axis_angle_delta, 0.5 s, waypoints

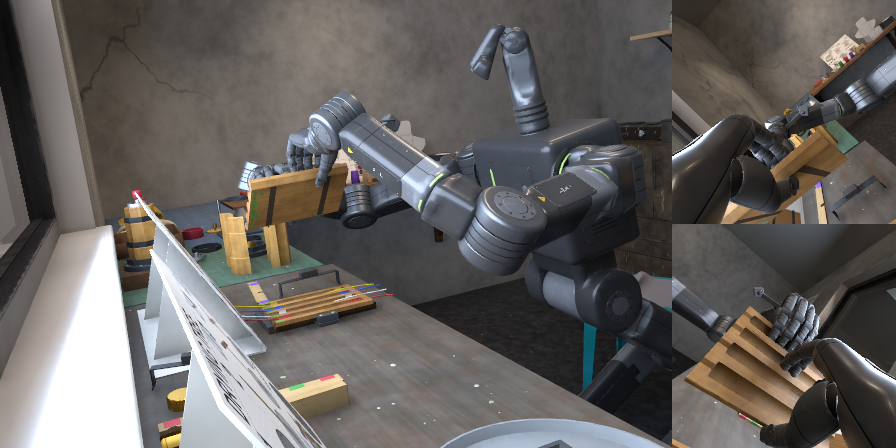R 557 -99 215, -7 78 -63, -6 62 78, 66, tips 14 7 125, 23 89 125, 6 89 125, -10 43 56, -22 42 51. L 515 -37 270, 6 -57 -82, 1 82 -57, 6, tips 16 -34 124, 21 -56 124, 4 -54 125, -13 -53 122, -28 -55 109. Base. Camera 793 1083 390, -26 -95 -18, -95 28 -12

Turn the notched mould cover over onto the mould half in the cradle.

right position: 0.0 0.0 0.1; rotation: 1.00 -0.01 -0.09 0.3; gripper: 4.8; thumb: 0.4 4.8 -1.3; index: -0.2 -2.7 -0.3; middle: 0.0 -2.4 -0.5; ring: 0.0 0.0 0.0; little: 0.0 0.0 0.0
left position: 0.0 0.0 0.0; rotation: -0.24 0.36 0.90 0.1; gripper: 0.0; thumb: 0.5 -4.2 -2.3; index: -0.1 2.0 -1.0; middle: 0.0 1.4 -0.7; ring: 0.1 0.8 -0.3; little: 0.1 0.2 -0.1
base: 0.0 0.0 0.0
